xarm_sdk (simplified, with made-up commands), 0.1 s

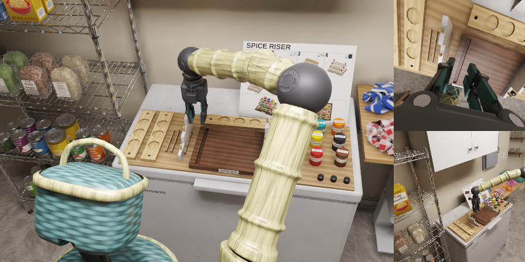R 764 -83 161, -1 0 -100, -11 -99 0, 30. Camera -277 -271 1077, 72 14 -68, 11 -99 -8
arm.set_servo_cartesian([764.0, -82.6, 161.2, 179.8, 0.5, -6.2])
arm.set_gripper_position(231)

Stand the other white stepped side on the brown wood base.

arm.set_servo_cartesian([771.7, -41.6, 160.7, 180.1, 0.3, -6.2])
